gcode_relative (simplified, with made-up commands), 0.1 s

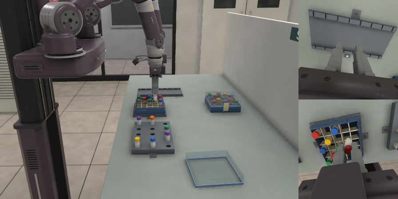R 363 104 116, 0 -1 -100, -1 -100 1, 16. L 387 397 105, -1 0 -100, 100 -1 -1, 26. Base. Camera 330 -1056 510, 0 94 -35, 100 -1 -1

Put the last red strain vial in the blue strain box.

T1 G91 G1 X0.0 Y0.0 Z0.0 A0.0 B0.0 C0.0 S0.4
